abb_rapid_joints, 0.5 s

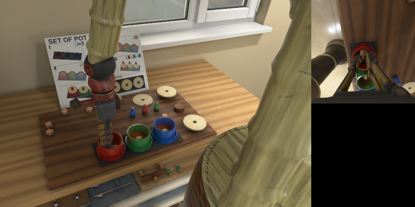R joints -32 31 37 95 0 17 119, 458 268 79, 0 0 -100, 100 6 0, 19. Torso joints 432. Base. Camera -113 337 651, 74 -31 -59, -34 -94 6
MoveAbsJ [-32.1,30.8,36.9,95.3,-0.4,16.6,119.2], vmax, fine, tool0;
g_MoveTo 19.3;
Set_torso [431.9];
Set_base [0.0,0.0,0.0];

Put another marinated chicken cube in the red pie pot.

MoveAbsJ [-32.0,32.3,37.3,94.2,-0.5,15.7,119.7], vmax, fine, tool0;
g_MoveTo 34.3;
Set_base [0.2,0.2,0.0];
